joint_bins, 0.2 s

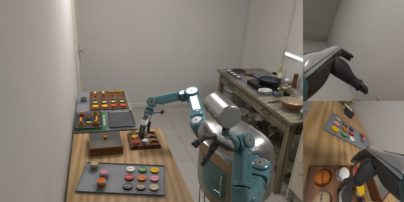R joints 72 124 -77 101 141 -58 -73, 290 -567 92, 0 0 -100, 82 57 0, 60, tips 15 9 124, 24 84 126, 7 84 125. L joints 94 36 -15 144 23 -115 38, 455 260 468, 88 9 -46, -45 -8 -89, 96, tips 15 12 123, 21 -106 124, 4 -106 125. Torso joints 217. Base. Camera 1036 1013 1059, -41 -83 -38, -90 44 3

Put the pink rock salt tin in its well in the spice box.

115 120 155 135 121 132 155 159 128 128 128 128 128 128 128 128 128 128 128 128 128 128 128 128 255 128 128 128 128 128 128 128 128 128 128 128 128 128
